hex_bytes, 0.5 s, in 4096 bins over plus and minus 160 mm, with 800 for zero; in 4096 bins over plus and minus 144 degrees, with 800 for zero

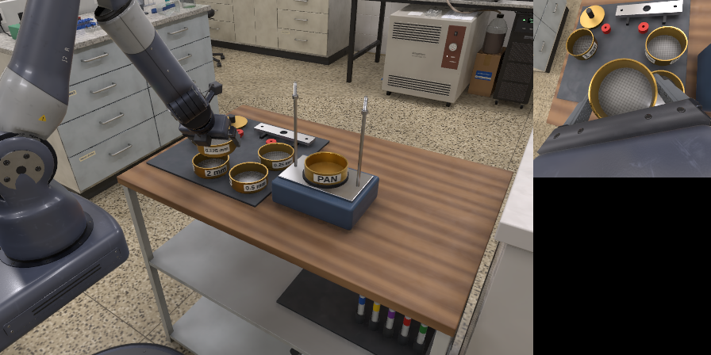R -151 494 934, 14 75 65, 98 1 -21, 103. Base. Camera 628, -2 55 84, 100 4 0

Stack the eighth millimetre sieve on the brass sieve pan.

688CDE5807A3803874279800800800
